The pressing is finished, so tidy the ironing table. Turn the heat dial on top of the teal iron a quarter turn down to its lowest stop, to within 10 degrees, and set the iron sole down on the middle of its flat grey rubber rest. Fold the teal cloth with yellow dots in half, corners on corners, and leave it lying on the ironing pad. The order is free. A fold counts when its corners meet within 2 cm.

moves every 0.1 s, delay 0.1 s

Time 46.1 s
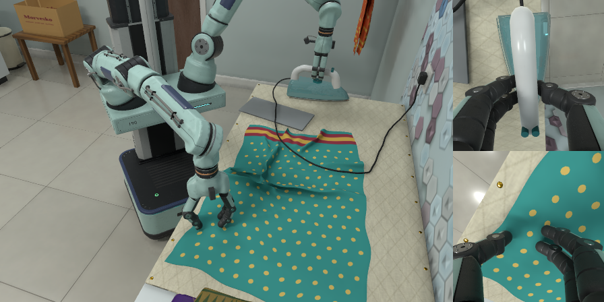C539 R492692409504600494596498529043t500461677i515530679m485522678e434615482 L605669602501600500533499594011t500518677i515485679m485483678e530555622

Ri500493499m500495500 Lt500495500i500506500m500505500
Ri500493499m500495500 Lt500495500i500506500m500505500
Ri500494500m500495500 Lt500501500m500505500
Ri500494500m500495500 Li500501499m500502500
Ri500494500m500495500 Lt500488494i500510495m500508496
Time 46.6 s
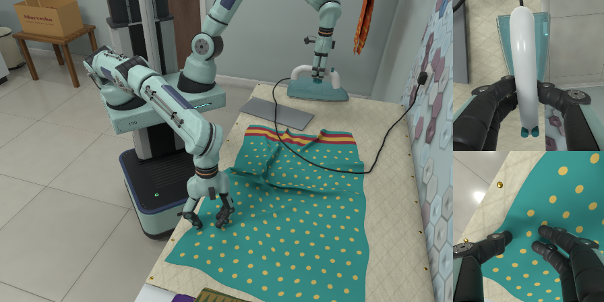C539 R492692409504600494596498529036t500461677i515525679m485515678e434615482 L605670602501600500533499594004t500516677i515491679m485489679e530555622

Ri500499500m500495500 Lt500475488i500518491m500515492
Rm500495500 Lt500468483i500524488m500522489
Ri500500499m500495500 Lt500473485
Rm500494500 Lt500479488i500521489m500519491
Rm500494500 L500495499500500500500i500521489
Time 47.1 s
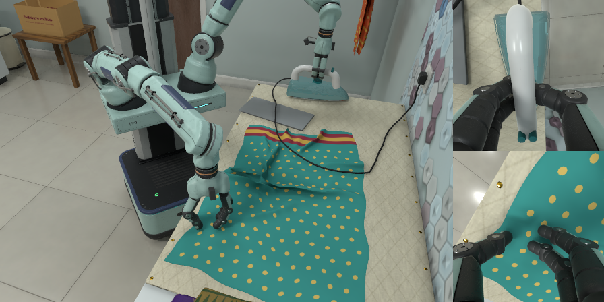C539 R492692409504600494596498529032t500461677i515525678m485508678e434615482 L605671602500600501533499594000t500505673i515496676m485494676e531555622

Rt500501500m500499500
Rt500513497i500489497m500492496 Lt500479488i500521489
Rt500525493i500480494m500484491
Rt500533488i500474490m500479487
Rt500525490i500479492m500482490
